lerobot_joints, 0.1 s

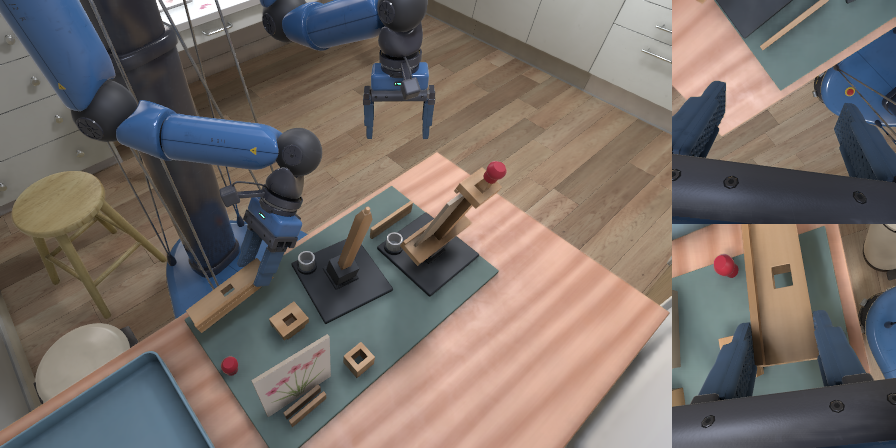R joints -25 -2 93 -33 -107 -52, 386 -204 907, -3 -59 -81, -95 27 -16, 49. L joints -11 4 115 1 -112 131, 454 142 1020, 11 -3 -99, -86 -50 -8, 94. Torso joints 817. Base. Camera 742 -450 1542, -37 51 -78, 81 59 0
{"right_j1.pos": -24.6, "right_j2.pos": -1.7, "right_j3.pos": 92.8, "right_j4.pos": -33.3, "right_j5.pos": -106.8, "right_j6.pos": -51.9, "right_grip.pos": 52, "left_j1.pos": -10.7, "left_j2.pos": 3.6, "left_j3.pos": 115.2, "left_j4.pos": 0.8, "left_j5.pos": -112.2, "left_j6.pos": 131.1, "left_grip.pos": 100, "t1.pos": 817.2, "forward.pos": 0.0, "left.pos": 0.0, "turn_left.pos": 0.0}

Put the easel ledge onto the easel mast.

{"right_j1.pos": -21.4, "right_j2.pos": -2.7, "right_j3.pos": 99.4, "right_j4.pos": -28.6, "right_j5.pos": -106.9, "right_j6.pos": -41.3, "right_grip.pos": 42, "left_j1.pos": -10.7, "left_j2.pos": 3.5, "left_j3.pos": 115.3, "left_j4.pos": 0.7, "left_j5.pos": -112.2, "left_j6.pos": 131.2, "left_grip.pos": 100, "t1.pos": 817.2, "forward.pos": 0.0, "left.pos": 0.0, "turn_left.pos": 0.0}
